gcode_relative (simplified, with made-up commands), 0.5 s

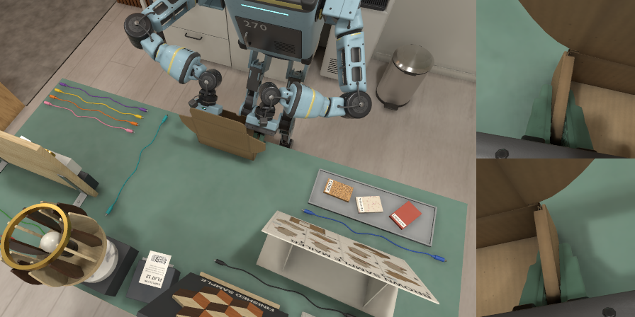R 522 -112 885, 60 0 -80, 1 -100 0, 9. L 523 107 896, 63 0 -78, 0 -100 1, 10. Base. Camera 1062 320 1913, -41 -22 -88, -38 92 -6

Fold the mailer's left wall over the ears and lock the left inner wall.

T1 G91 G1 X0.0 Y0.0 Z0.0 A0.0 B0.0 C0.0 S8.0
T2 G91 G1 X-0.6 Y0.6 Z-6.3 A0.2 B0.4 C-0.1 S7.8
